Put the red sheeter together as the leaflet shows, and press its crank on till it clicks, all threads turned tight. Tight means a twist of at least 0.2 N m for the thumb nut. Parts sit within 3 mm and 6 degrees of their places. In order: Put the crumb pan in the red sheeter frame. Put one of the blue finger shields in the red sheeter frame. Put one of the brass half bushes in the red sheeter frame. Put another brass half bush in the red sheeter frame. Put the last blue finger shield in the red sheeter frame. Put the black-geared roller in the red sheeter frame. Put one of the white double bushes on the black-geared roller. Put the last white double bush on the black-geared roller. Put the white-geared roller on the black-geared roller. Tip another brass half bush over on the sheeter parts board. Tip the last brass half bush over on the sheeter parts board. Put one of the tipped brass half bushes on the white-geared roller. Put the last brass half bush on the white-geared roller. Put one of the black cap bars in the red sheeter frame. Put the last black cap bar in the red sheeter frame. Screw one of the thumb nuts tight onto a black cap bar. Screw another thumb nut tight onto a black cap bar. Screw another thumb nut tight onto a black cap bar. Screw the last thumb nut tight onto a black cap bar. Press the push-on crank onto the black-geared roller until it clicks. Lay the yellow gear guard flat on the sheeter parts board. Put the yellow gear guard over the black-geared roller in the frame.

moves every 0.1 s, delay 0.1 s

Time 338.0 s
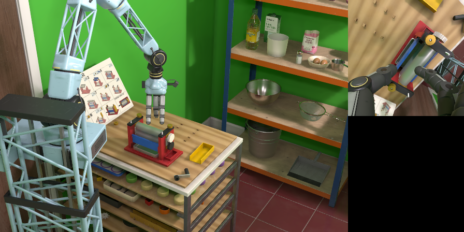C530 R473779741501600500505500400037t500469676i530625657m500529678r470623659e414619704

R464493533501458500500
R465494533500459500500
R465497533500459499500
R465500534500458499500
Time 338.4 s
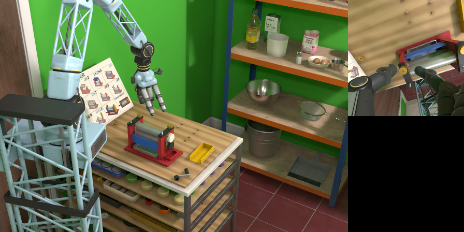C530 R459777755501600500560499420037t500469676i530625657m500529678r470623659e410616702

R465503534500458500500
R465510533500460500500
R466520532500461500500
R467533532500461500500
